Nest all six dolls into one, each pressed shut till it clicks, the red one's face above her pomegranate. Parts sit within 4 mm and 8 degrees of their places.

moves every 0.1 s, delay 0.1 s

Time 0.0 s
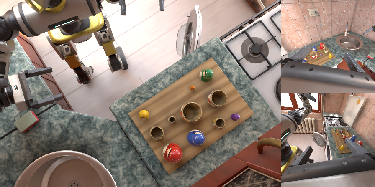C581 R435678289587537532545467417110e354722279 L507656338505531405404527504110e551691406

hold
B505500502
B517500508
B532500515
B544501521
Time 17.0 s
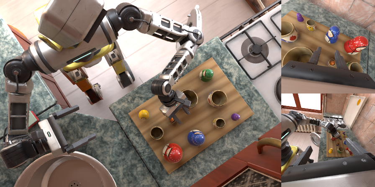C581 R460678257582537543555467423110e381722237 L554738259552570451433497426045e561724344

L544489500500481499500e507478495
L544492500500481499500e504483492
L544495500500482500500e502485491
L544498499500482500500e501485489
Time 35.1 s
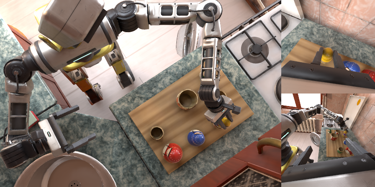C581 R460678257582537543555467423110e381722237 L596734252553566447429501429033e567687352

hold
L500506500499500501500
L500512500499500502500
L500517501
L500517500
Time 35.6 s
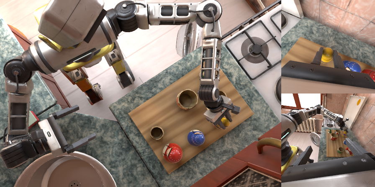C581 R460678257582537543555467423110e381722237 L596736252552567447429499429033e567688352

L500514500
L500510500
L499509500
L499508500e500500499
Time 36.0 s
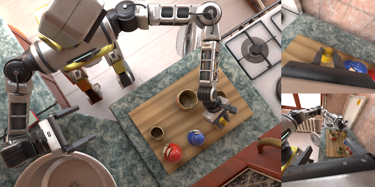C581 R460678257582537543555467423110e381722237 L596743252552567447429499429033e567690352

L500509500e500500498
L500511500500500501500e500501498
L500511500
hold
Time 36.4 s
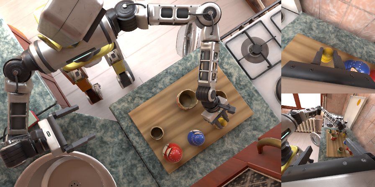C581 R460678258583537543555467423110e381722237 L596744252553566446429499429033e567690351

hold
L499497500500500501500
L496481499500501500500
L488462497500504500500
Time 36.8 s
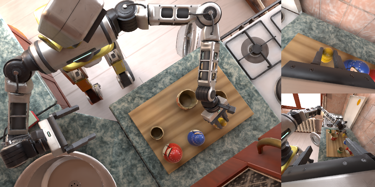C581 R460678257582537543555467423110e381722237 L596743252552566446429499430033e567690352

L478453497500506500500
L468458495500508500500e498485505
L460467493500508500500e498486500
L453476492500508500500e498488495
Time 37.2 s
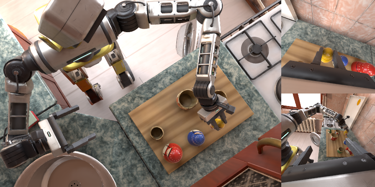C581 R460678257582537543555467423110e381722237 L584724250547566441422499437033e567684354

L449484491500508501500
L447491491500509501500
L446497491501509500500
L446502491501508500500
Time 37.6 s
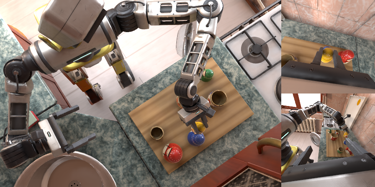C581 R460678257582537543555467423110e381722237 L561718247538566436415498448033e566680351

L447506491500508501500e496493478
L447510492500508501500e494492475
L449512492500508500500e493495472
L456515493500507500500e494499474
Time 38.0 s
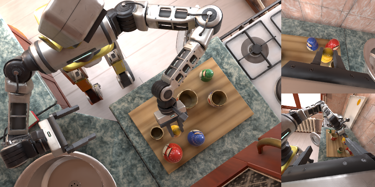C581 R460678257582537543555467423110e381722237 L537721244530567432409498458033e564677341

L466514494500506500500
L476512497500505501500
L485509498500503501500
L493505499
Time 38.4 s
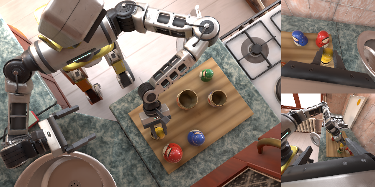C581 R460678257582537543555467423110e381722237 L524727242524567430406498466033e561678331

L498502499
L500500500
hold
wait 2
L500504500499501498500
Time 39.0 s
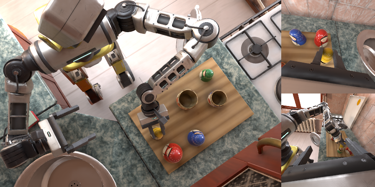C581 R460678257582537543555467423110e381722237 L522728242523567430406498466033e561678330

L501510500
L501517500500500499500
L500521500
L500522500e500510495
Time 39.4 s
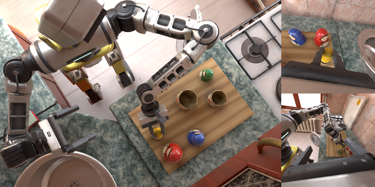C581 R460678257582537543555467423110e381722237 L523732242524566429406499467033e561681329

L500521500e500508496
L500516501e499508496
L500511501e499506497
L500506500
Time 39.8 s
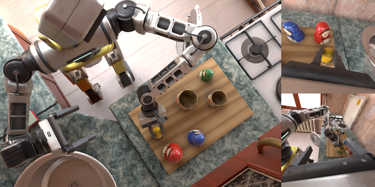C581 R460678257582537543555467423110e381722237 L523741242525566429406500467033e561685327

hold
hold
L500500500500500500532
hold
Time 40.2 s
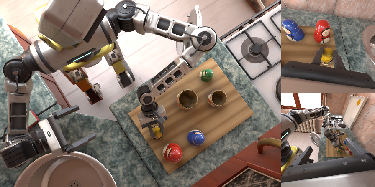C581 R460678257582537543555467423110e381722237 L523742242525566429406500467033e561685327

hold
hold
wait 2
L498489505
L499478512
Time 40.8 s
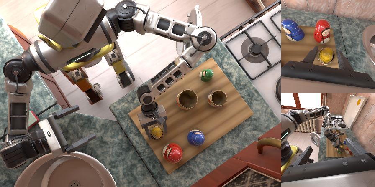C581 R460678257582537543555467423110e381722237 L523742242525566429406500467065e561685327

L510479523500497500500
L523486532500495500500e510494539
L535492529500494500500
L542496523500493500500
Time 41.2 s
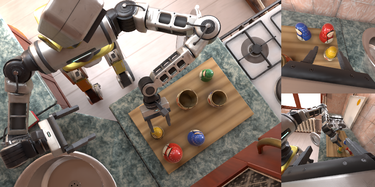C581 R460678257583537543555467423110e381722237 L527734251527566430407500463065e564682338

L545499522501493500500
L544500524501493500500
L542501527500493500500e498509543
L540501529500494500500
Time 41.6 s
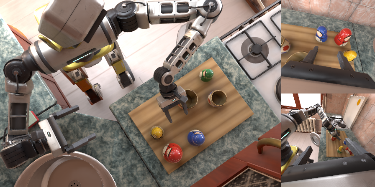C581 R460678257582537543555467423110e381722237 L547733262534566433411500454065e567686358

L538502531500494500500
L536503534500494500500
L534503536501494500500
L532503538501494500500
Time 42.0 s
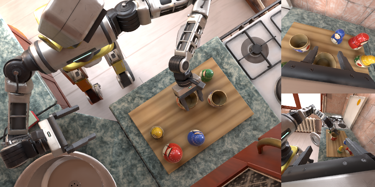C581 R460678257582537543555467423110e381722237 L564734275540566437416499446065e564693379

L529504539500494499500
L526505541500494500500e475521539
L523506543500494500500e472520535
L520507543501494500500e470519534
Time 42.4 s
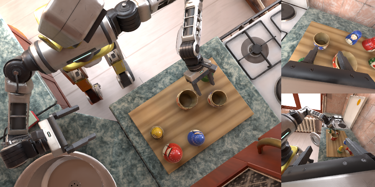C581 R460678257582537543555467423110e381722237 L578736293546567441421500439065e555701397

L510507539501494500500
L501506532500495500500
L498506523500496500500
L498506515500497500500
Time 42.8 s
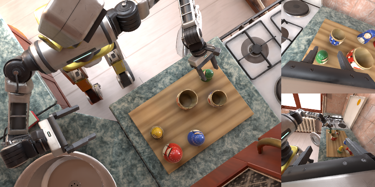C581 R460678257582537543555467423110e381722237 L583739310550567445426500432065e542708410

L499504507
L499501502
hold
hold
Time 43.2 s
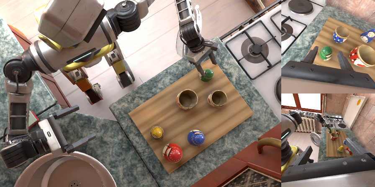C581 R460678257582537543555467423110e381722237 L582740314552567446428500430065e538709413

hold
L503510496501500500500
L506520493
L507522493
L506520494
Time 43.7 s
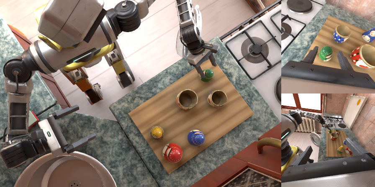C581 R460678257582537543555467423110e381722237 L583745312552567447428500430065e540708412

L505515496
L503510497e504502495
L502505499e501503498
hold
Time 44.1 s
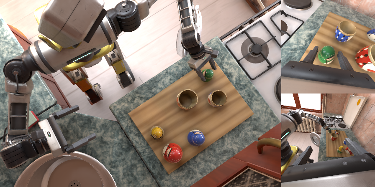C581 R460678257582537543555467423110e381722237 L586752310552567447428500430065e543708410

hold
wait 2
L500500500500500500460
L500500500500500500460
L500500500500500500460
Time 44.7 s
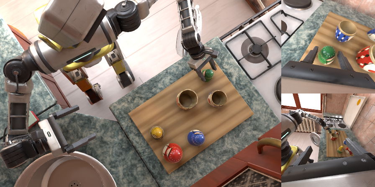C581 R460678257582537543555467423110e381722237 L586752310552567447428500430063e543708409

L500501500501500501490
L499496499501500501490
L499488498500500500490
L498475492500501499500
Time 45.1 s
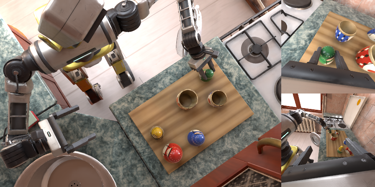C581 R460678257582537543555467423110e381722237 L586751310551568448428500430044e543708409

L496462483500503500500
L492458474500505500500
L488462467500505500500
L483468463500505500500
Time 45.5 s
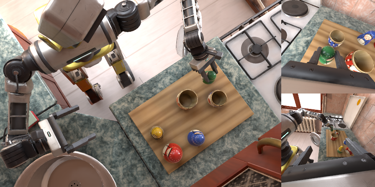C581 R460678257582537543555467423110e381722237 L583737303549568445425500433044e549705405

L478473461499505500500
L473478460499505500500
L469483460500505500500
L467488462500505500500
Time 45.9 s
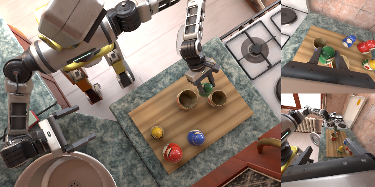C581 R460678257582537543555467423110e381722237 L573724286545568441421500439044e560696389

L464491463500505500500e514477457
L461494465500505500500e510475454
L459496467500505500500e506476453
L457500470500505500500e503480454
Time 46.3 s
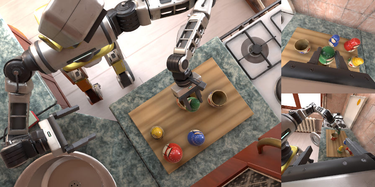C581 R460678257582537543555467423110e381722237 L557720270541568438416501445044e566686369

L455503472499505500500e499484452
L457505470499505500500e495485450
L461506466500506500500e491488449
L467507466500505501500e488492453
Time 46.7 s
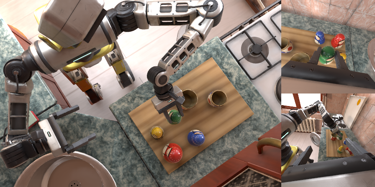C581 R460678257582537543555467423110e381721237 L538721257536567435413500452044e565678346

L473508470500504501500
L480508478500504500500
L486508485
L492506492
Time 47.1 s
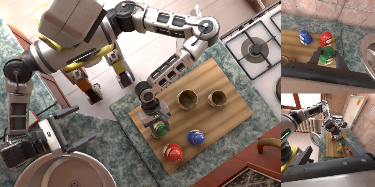C581 R460678257582537543555467423110e381722237 L525724244531568434409500458044e560676329

L498502497500501500500
L500500500
hold
hold
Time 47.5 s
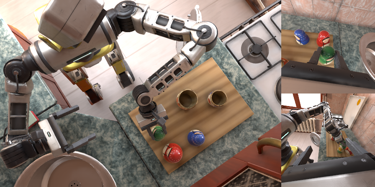C581 R460678257582537543555467423110e381722237 L523726242531568433409500459044e559676326

hold
L500506500499500501500
L500512500
L500515500
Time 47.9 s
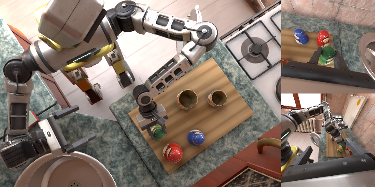C581 R460678257582537543555467423110e381722237 L523728242530567433409499459044e559677326

L500517500
L500517500
L500517500e500505497
L500513500
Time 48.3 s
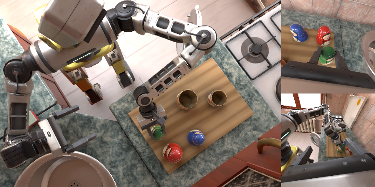C581 R460678257582537543555467423110e381722237 L523735242530567432409499459044e560681325

L500509500
L500509500
L500509500
L500508500
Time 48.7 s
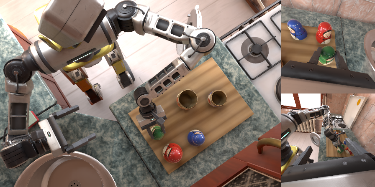C581 R460678257582537543555467423110e381722237 L523739242530567432409499459044e559683324

L500511501
L500511500
hold
hold
